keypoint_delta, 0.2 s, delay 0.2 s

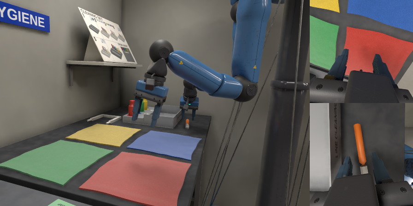R 194 258 1119, 7 88 46, 99 0 -15, 45. L -27 169 665, -20 98 6, 93 21 -29, 56. Base. Camera 312, 1 17 99, 100 -4 0

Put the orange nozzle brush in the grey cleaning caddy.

R500517505504501500496501501 L500500500 B500500500
